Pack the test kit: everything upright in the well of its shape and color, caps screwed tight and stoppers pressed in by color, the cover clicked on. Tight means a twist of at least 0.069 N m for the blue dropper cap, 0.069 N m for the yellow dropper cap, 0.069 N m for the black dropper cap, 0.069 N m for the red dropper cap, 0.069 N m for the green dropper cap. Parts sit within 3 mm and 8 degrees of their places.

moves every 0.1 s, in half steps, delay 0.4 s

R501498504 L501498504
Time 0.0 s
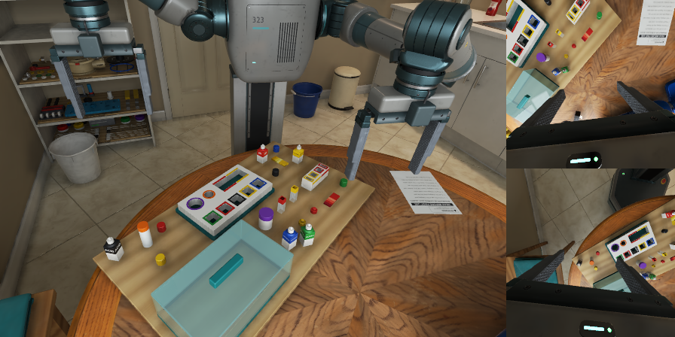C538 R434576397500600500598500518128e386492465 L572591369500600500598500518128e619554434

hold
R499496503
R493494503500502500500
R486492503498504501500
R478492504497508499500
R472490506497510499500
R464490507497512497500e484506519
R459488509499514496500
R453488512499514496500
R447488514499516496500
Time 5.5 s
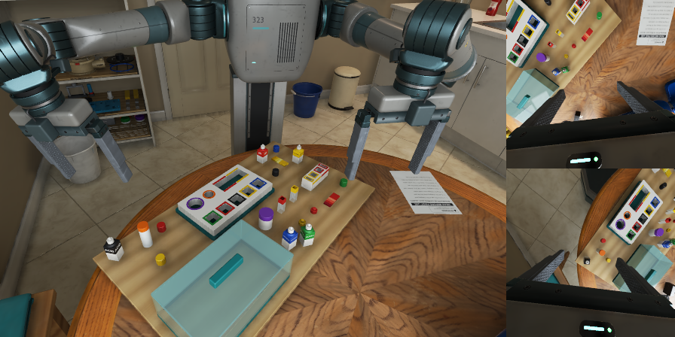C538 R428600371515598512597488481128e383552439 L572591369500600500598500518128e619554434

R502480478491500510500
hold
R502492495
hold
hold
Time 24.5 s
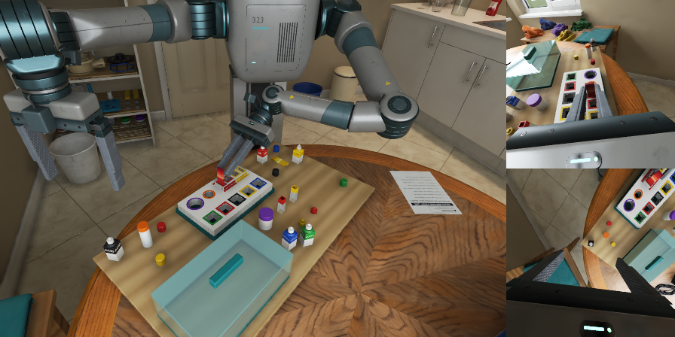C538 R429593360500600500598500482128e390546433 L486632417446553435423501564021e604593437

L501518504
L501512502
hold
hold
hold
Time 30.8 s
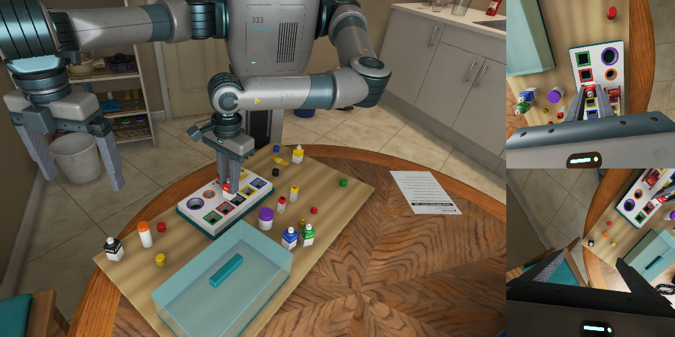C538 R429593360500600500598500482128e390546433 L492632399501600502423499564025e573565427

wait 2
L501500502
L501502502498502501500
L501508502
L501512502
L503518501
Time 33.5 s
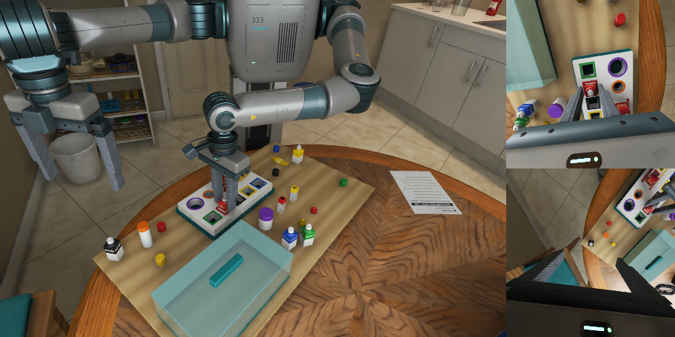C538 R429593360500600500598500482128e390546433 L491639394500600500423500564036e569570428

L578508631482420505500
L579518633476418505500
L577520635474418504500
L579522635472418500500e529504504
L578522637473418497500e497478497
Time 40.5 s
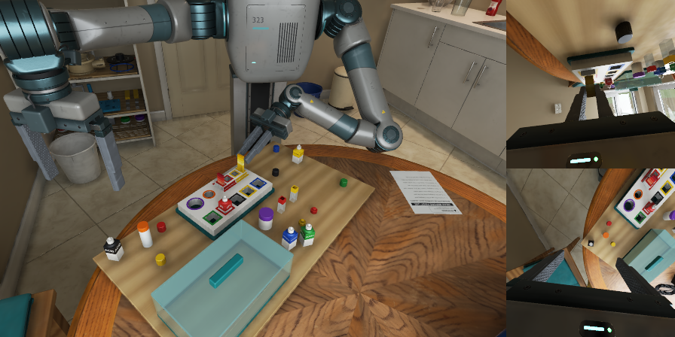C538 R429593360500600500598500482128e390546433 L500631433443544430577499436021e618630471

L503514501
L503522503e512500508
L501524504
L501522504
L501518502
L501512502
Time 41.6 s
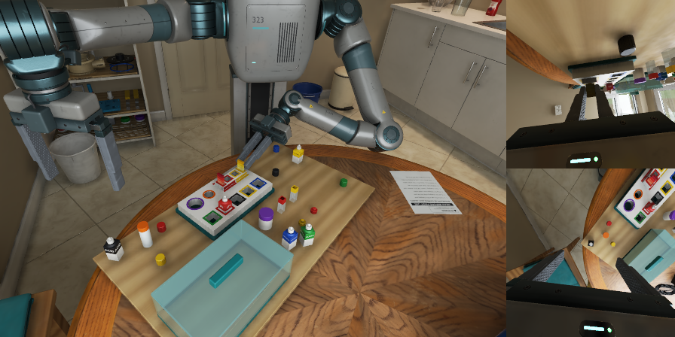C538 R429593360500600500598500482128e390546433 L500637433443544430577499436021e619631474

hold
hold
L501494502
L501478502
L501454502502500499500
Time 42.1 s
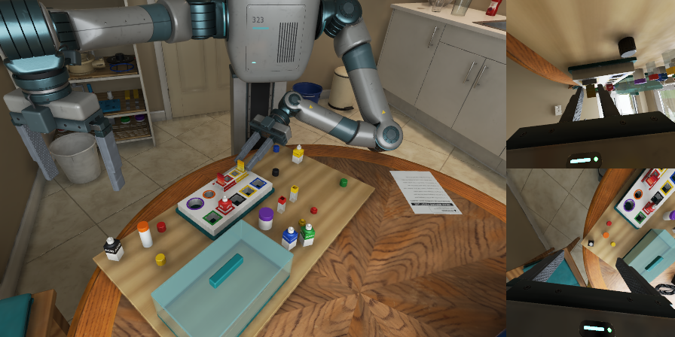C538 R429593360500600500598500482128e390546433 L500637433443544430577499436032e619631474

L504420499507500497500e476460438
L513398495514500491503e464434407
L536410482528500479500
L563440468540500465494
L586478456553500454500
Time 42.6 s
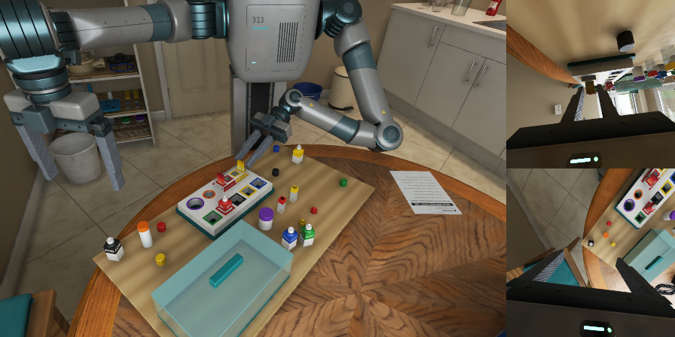C538 R429593360500600500598500482128e390546433 L500634433443544431577500436032e619631473

L604506447563500446500
L615526443568500442500
L618536440571500441500
L616542440574500442500e517376444
L615546441574500442500e502372444
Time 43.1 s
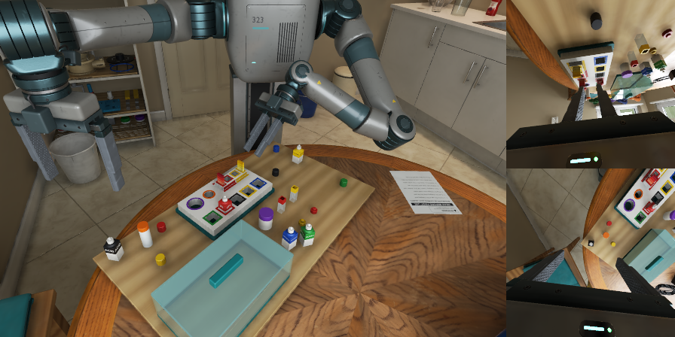C538 R429593360500600500598500482128e390546433 L509622427453567443577500436029e616614454

L601544451564500450500e493378449
L578540464549498460500e486412463
L550530479531498475500e484446476
Le487478488
L514508497
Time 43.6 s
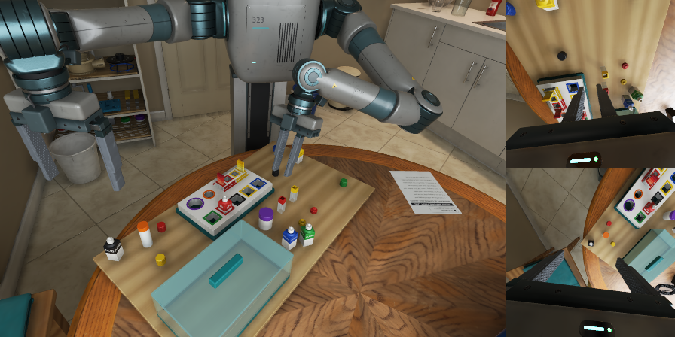C538 R429593360500600500598500482128e390546433 L530630415486597482577500436029e620591442

hold
hold
hold
L501502502
L501514504
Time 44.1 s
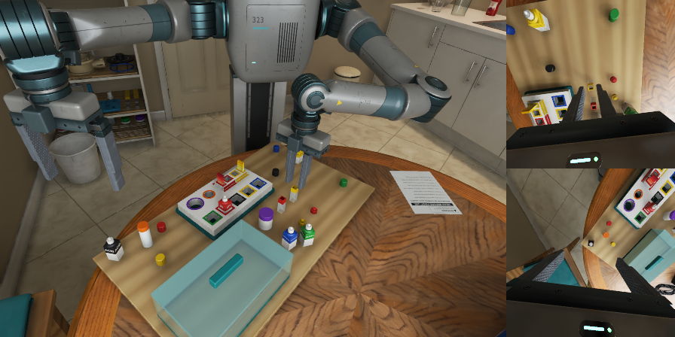C538 R429593360500600500598500482128e390546433 L538635411500600500577500437029e618579438

L501528504500498500500
L503540503
L503542501
L503532501
L501520502
hold
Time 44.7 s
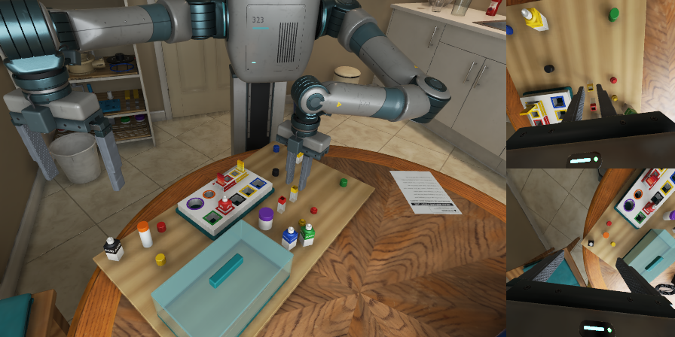C538 R429593360500600500598500482128e390546433 L538637411500600500577500437029e618581438

hold
hold
L501498502500500500478
hold
hold
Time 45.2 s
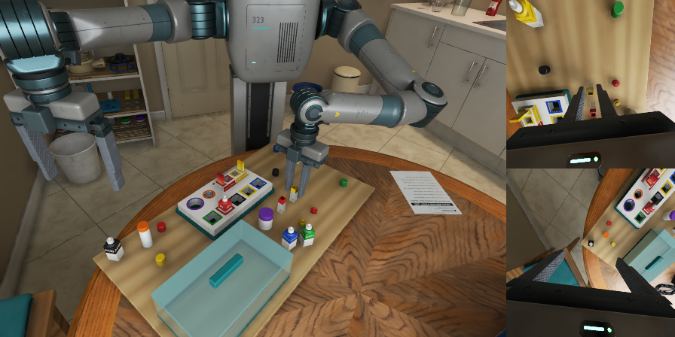C538 R429593360500600500598500482128e390546433 L539643411500600500578500437029e618584439

hold
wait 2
L494482507
L478464510
L448440522e458466473
L418424531e435434459
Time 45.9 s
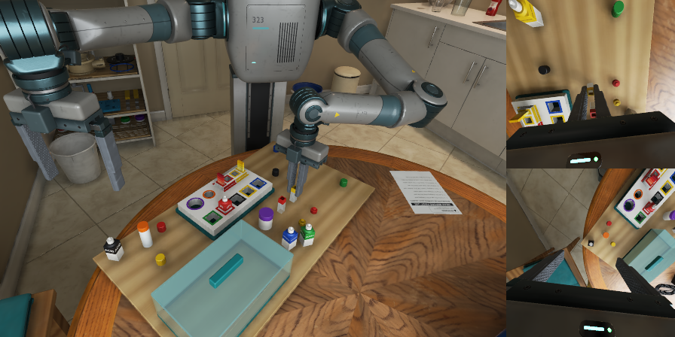C538 R429593360500600500598500482128e390546433 L538643411500600500578500437015e618584439

L394414541500502500500e411424453
L381410548e396410452
L376410550e387406457
L374410550e384414465
L372420551e372430474
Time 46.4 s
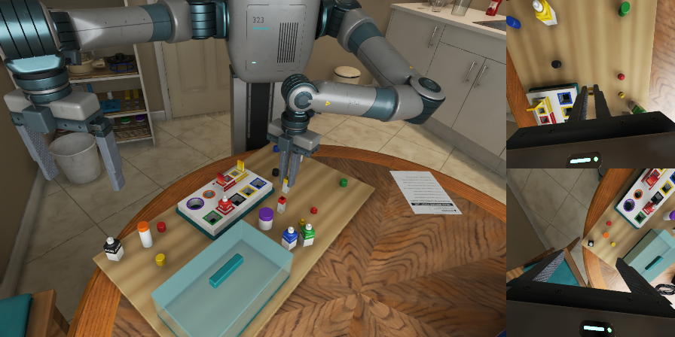C538 R429593360500600500598500482128e390546433 L531635414500600500578500437015e614580436

L374440552e374456484
L399500543e399496494
L430558529
L463588516
L486584508
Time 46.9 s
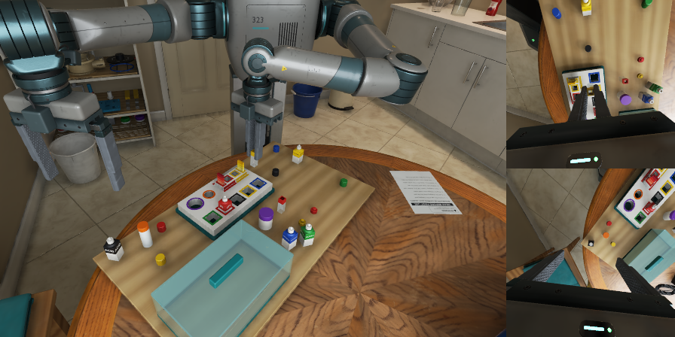C538 R429593360500600500598500482128e390546433 L507618423500600500577500437015e593563428

L496556506
hold
hold
L501502502
hold
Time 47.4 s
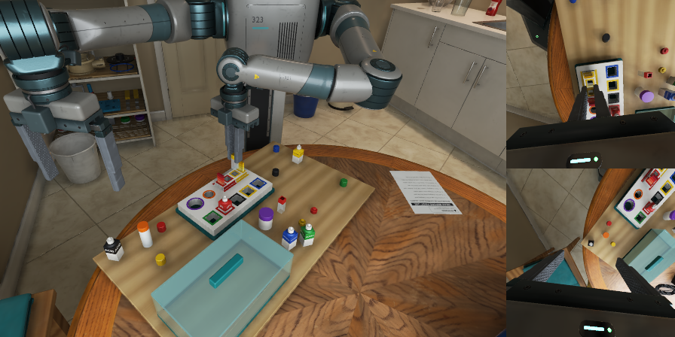C538 R429593360500600500598500482128e390546433 L495628427500600501577500437015e580566427

hold
L503500501
L503500503501500497500
L503504503
L501508504
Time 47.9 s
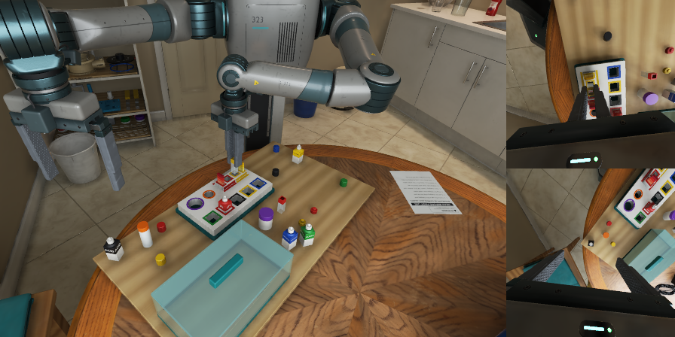C538 R429593360500600500598500482128e390546433 L495631427500600500577500437015e580569428

L501514502
L501516502
hold
hold
hold
hold
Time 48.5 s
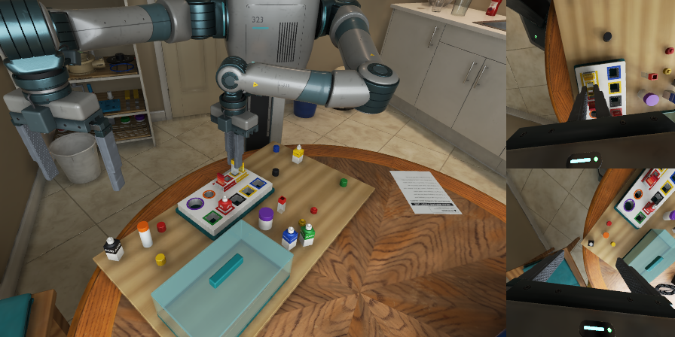C538 R429593360500600500598500482128e390546433 L495632427501600501577500437015e579570428

L503508503
L503516503
L503522501
L501524502
L501522502
L501518502
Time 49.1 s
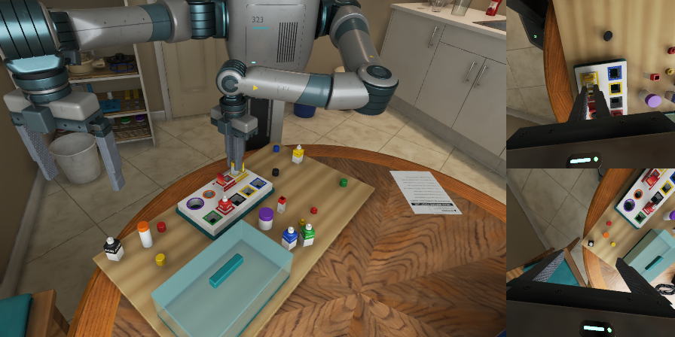C538 R429593360500600500598500482128e390546433 L495634427501600501577500437015e579571428

hold
hold
hold
hold
L501500504500500500515
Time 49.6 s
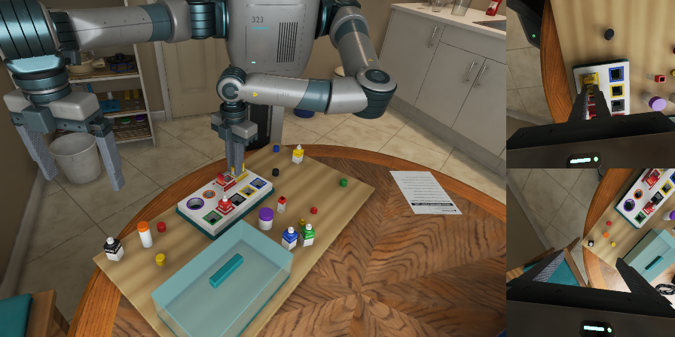C538 R429593360500600500598500482128e390546433 L495638427501600501577500437015e579573429

L501500504500500500510
hold
hold
L501488502498500501504
L503468501
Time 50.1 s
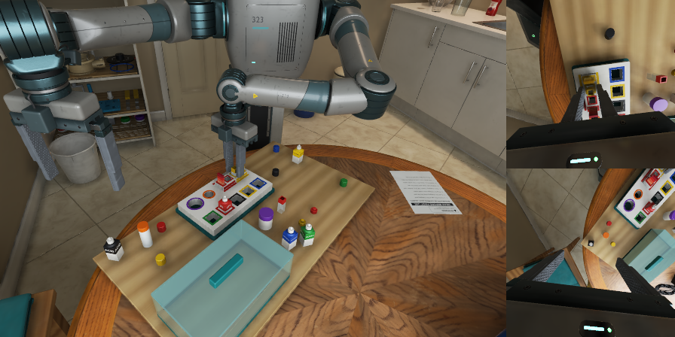C538 R429593360500600500598500482128e390546433 L495639427501600501577500437030e579574429

L506436498501500502500
L514398492
L537394473
L571424445500498500500
L602472420500496500500
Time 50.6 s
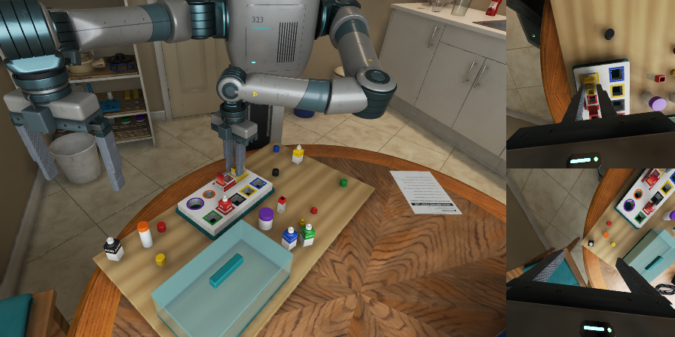C538 R429593360500600500598500482128e390546433 L495637427501600500577499437029e579573429

L622512404498494501500
L630538397498494501500
L629550399498494501500e601516519
L613554414
L586550435
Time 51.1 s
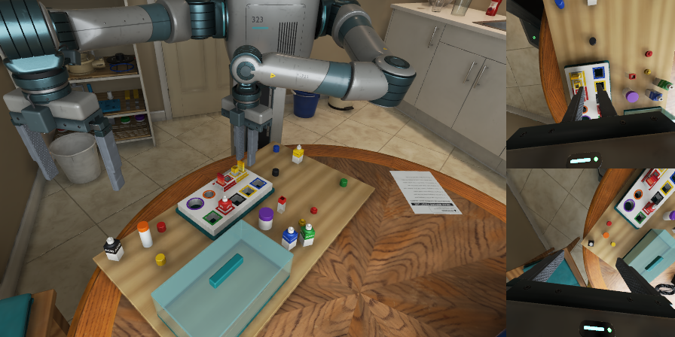C538 R429593360500600500598500482128e390546433 L505624419500600501578500438029e587565427

L555540460497498499500
L529524480
hold
hold
L503500501
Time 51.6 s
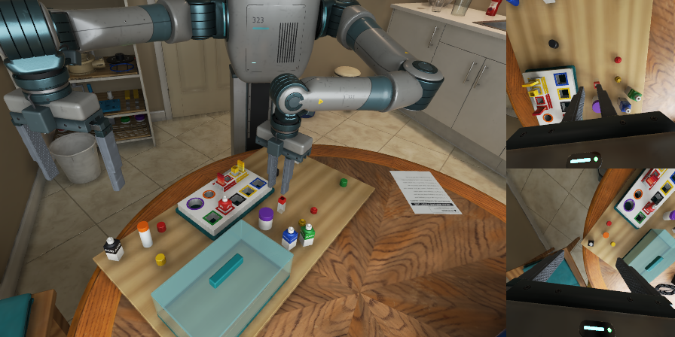C538 R429593360500600500598500482128e390546433 L526633402500600501580501440029e606568431

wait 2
L501512502500506500500
L501524504500512500500
L501538504500512500500
L501544504
L501534502501504502500
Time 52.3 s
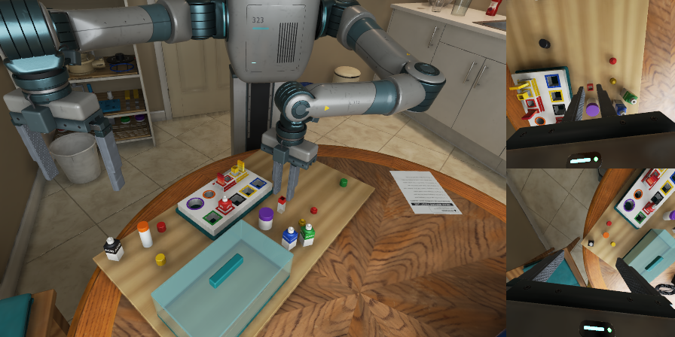C538 R429593360500600500598500482128e390546433 L529635400500600500580500440029e608569432

hold
hold
hold
hold
L503500503500500500478
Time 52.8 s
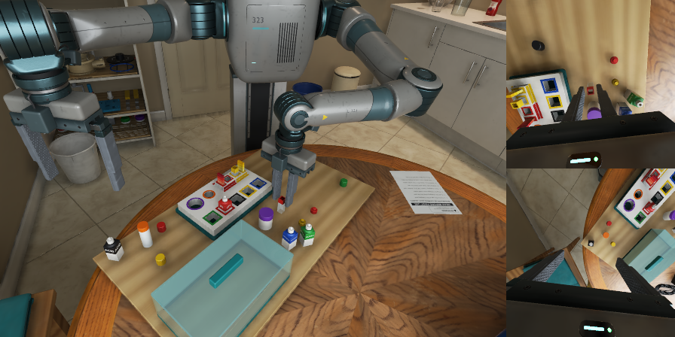C538 R429593360500600500598500482128e390546433 L529642400500600500577500436029e607573432

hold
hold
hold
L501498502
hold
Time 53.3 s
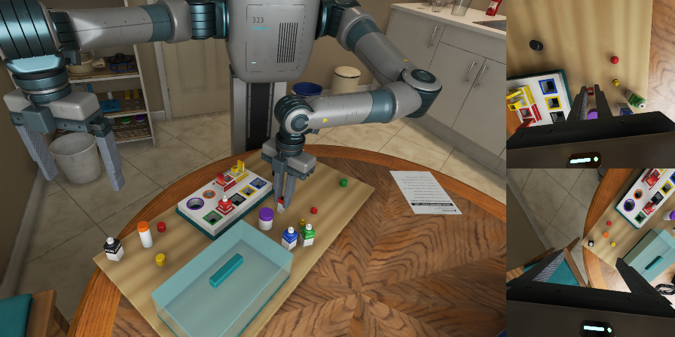C538 R429593360500600500598500482128e390546433 L529643400500600500577500436015e608574432

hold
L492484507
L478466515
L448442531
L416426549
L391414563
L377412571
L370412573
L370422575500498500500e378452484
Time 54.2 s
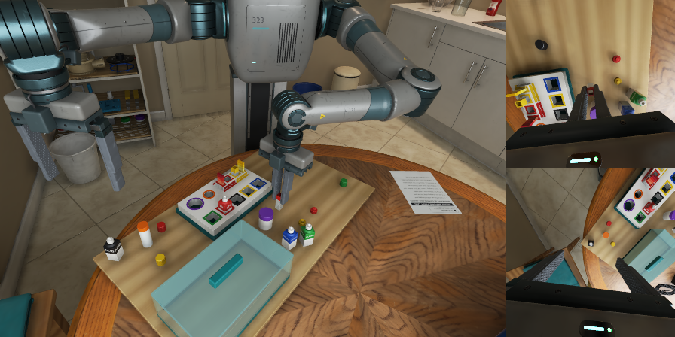C538 R429593360500600500598500482128e390546433 L526639401500600500577500436016e606572432

L381464569e386476492
L399510560
L433548543
L464560524
L487546511
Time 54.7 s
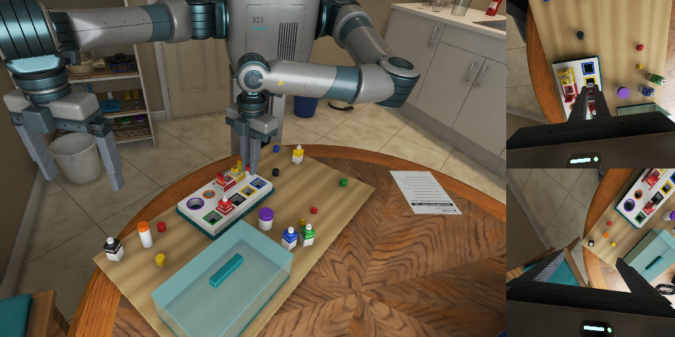C538 R429593360500600500598500482128e390546433 L504624413500600500577500436016e587564427

hold
hold
hold
hold
hold
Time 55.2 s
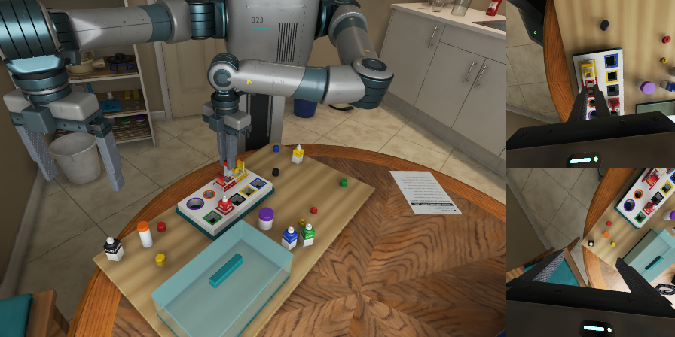C538 R429593360500600500598500482128e390546433 L490629421500600500577500437015e575567428

hold
L501500504500502500500
L501504504
L501508504
L501512502
L501514502
hold
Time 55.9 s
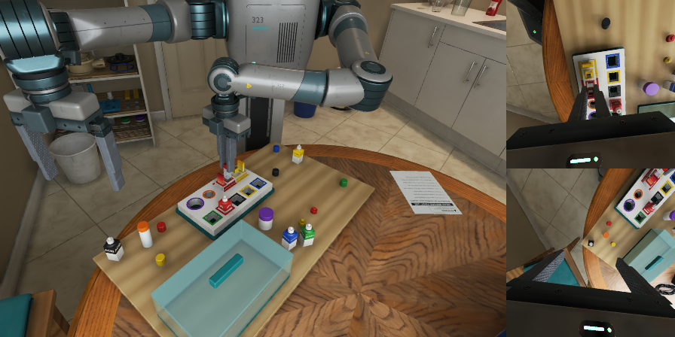C538 R429593360500600500598500482128e390546433 L490631421500600500577500436015e575568428

hold
hold
hold
L503508503
L503516503
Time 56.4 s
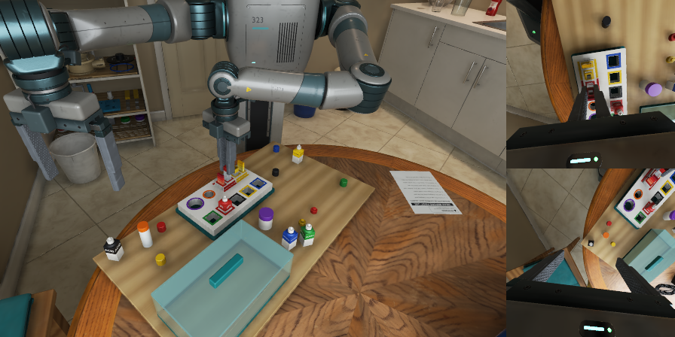C538 R429593360500600500598500482128e390546433 L490633421500600500577500436015e575569428

L503522503
L501524502
L501522502
L501518502
hold
hold
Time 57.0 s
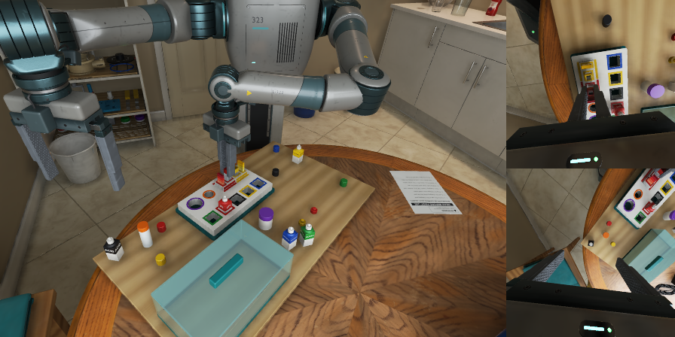C538 R429593360500600500598500482128e390546433 L490636421500600500577500436015e575571428

hold
hold
L501498502501500502514
L501498502501500502510
hold
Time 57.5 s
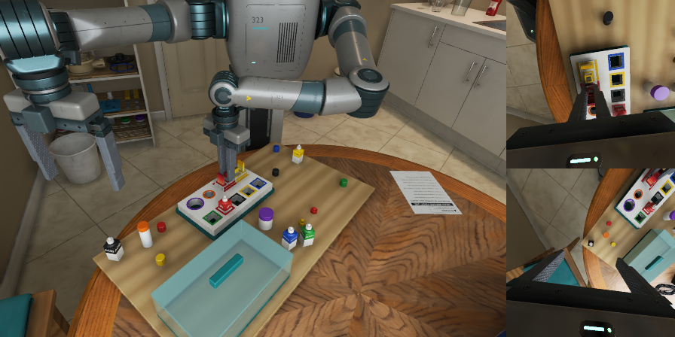C538 R429593360500600500598500482128e390546433 L490639421500600500577500436015e575573429

L503498501500500500500
L503496501500500500514
L503480503
L503456501499500498500
L506418498
L512390487497502499500
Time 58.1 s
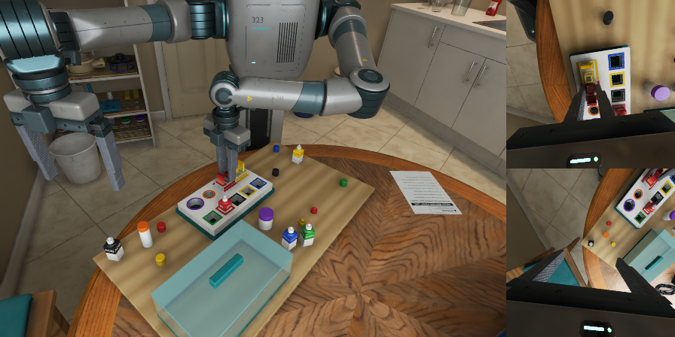C538 R429593360500600500598500482128e390546433 L490639421499600501577501436025e575573429

L537396458500506500500
L565422428500508500500
L588464400500510500500
L598494387500510500500e568484500
L602512382500512500500
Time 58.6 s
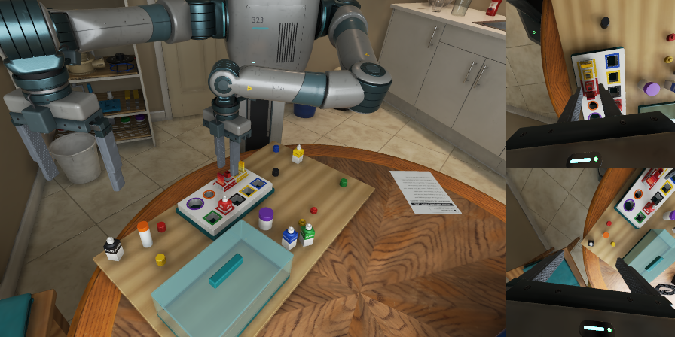C538 R429593360500600500598500482128e390546433 L491629420500600500577500436039e575568428

L604520379500512500500
L604522379498512501500
L604524379498510501500
L605526378498510501500
L601528384497510499500
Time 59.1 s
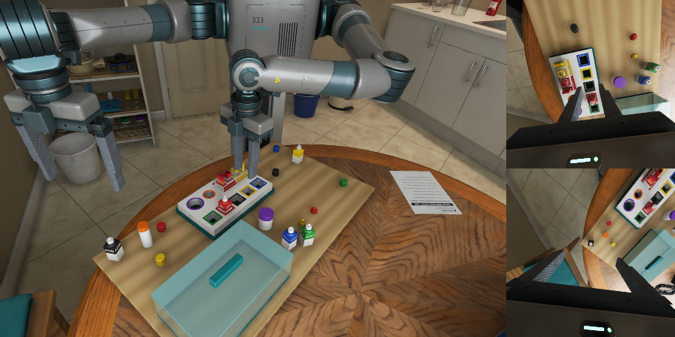C538 R429593360500600500598500482128e390546433 L505622403500600501572501431039e586562427

L582532407497510499500
L559532435
L533524464
L518514485
hold
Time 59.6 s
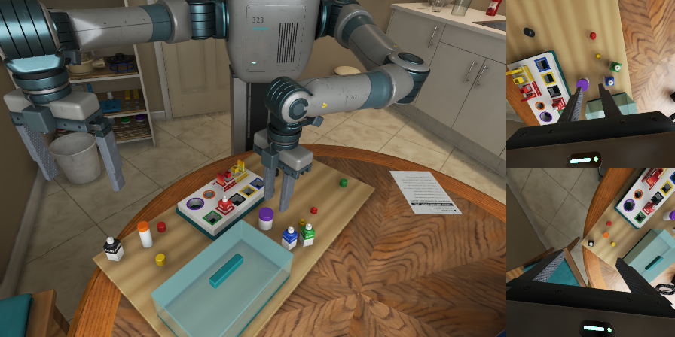C538 R429593360500600500598500482128e390546433 L524626380500600501567501426039e594563428

hold
hold
L501512502e494502500
L501528502500498500500
L501546502
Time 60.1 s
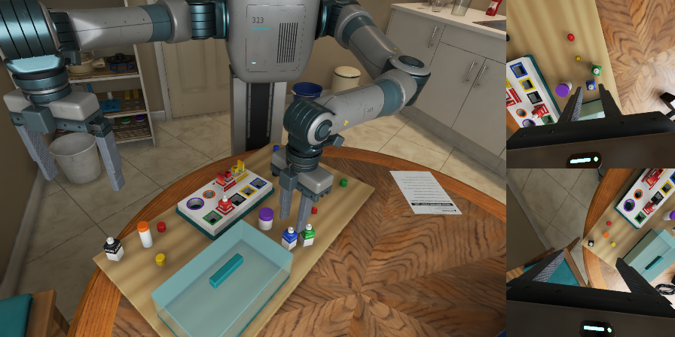C538 R429593360500600500598500482128e390546433 L532631371500600501565500424039e595564428

L501556502
L501558502
L501552502
L503536501
hold
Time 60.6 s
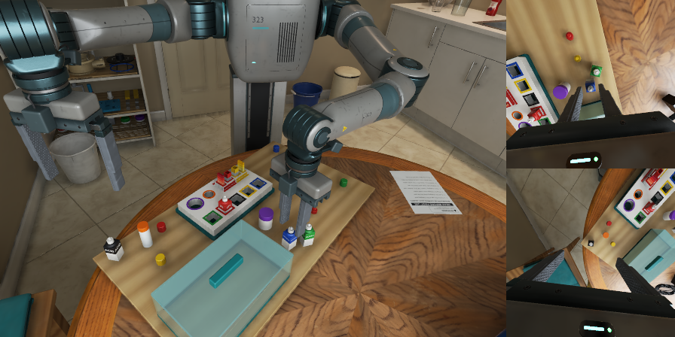C538 R429593360500600500598500482128e390546433 L532635371500600501565500424039e595565428

hold
L501500504
hold
L501498504498500501475
hold
